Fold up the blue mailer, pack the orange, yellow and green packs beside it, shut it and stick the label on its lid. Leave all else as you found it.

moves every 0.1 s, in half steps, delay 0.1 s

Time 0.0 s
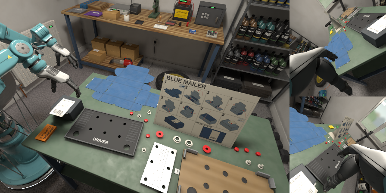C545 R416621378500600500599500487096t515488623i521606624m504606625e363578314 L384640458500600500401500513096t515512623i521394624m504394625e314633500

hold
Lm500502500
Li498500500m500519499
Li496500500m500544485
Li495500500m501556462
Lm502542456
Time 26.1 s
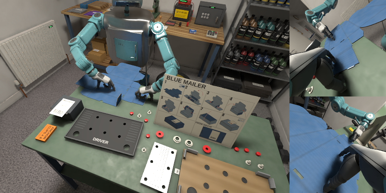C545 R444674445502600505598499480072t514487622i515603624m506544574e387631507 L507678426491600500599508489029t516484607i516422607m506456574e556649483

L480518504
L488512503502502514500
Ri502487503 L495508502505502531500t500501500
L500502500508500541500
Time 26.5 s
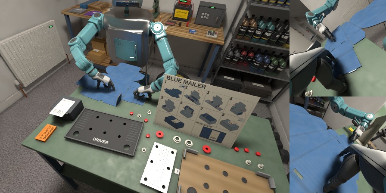C545 R444674445502600505598499480072t514487622i515603624m506544574e387631507 L505677426482598501598518489029t515484607i516422607m506456574e556651484

Rt500512503 L498498499508500541500
L498494499508500541500t501500500
L498490499507500543500
Rt499512503i501487503 L498484499507500543500
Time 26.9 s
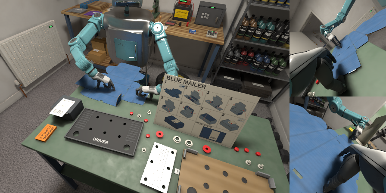C545 R444674445502600505598499480072t515486622i516603624m506544574e387631507 L505674426455589504589545490031t515485607i516422607m506456574e556654486

L496478500507500543500
Ri501487503 L492472503507500543500t502498499
Rt499512503 L487466505505502542500t502497499
L474468508504502530500
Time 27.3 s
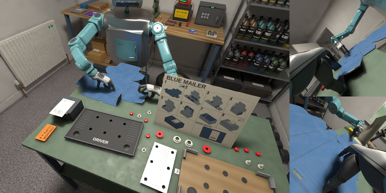C545 R444674445503600505598499480072t515486622i516602624m506544574e387631507 L504666427431572507572569492030t515485607i516422607m506456574e555656487

L459470512503500517500
Rt499512503 L451480515501500503500t502499500
L452492513501500494500
Rt499511503 L487512500501500487500t502502501
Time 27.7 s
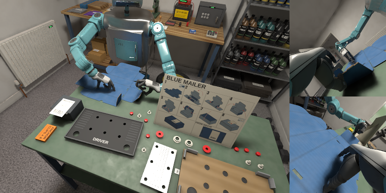C545 R444674445502600505598499480072t515486622i515603624m506544574e387631507 L498659429429570507570571492025t516480606i516422607m506456574e553658488

L528528487501500483500t501504501
L533526500499502478500t501506502
L513510528497502472500t501505501
L495494555495502467500t499502500e544508529
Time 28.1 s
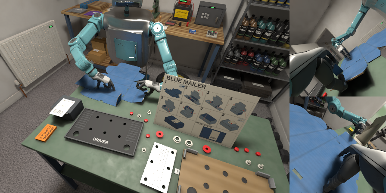C545 R444674445502600505598499480072t515486622i516603624m506544574e387631507 L502663431442581507580559490030t518484607i516422607m506456574e557656488

Rt499510502 L482488569495502463500t499500500e543506531
L476508571495502463500
L475534563495502463500t499499500
L477550560496502461500
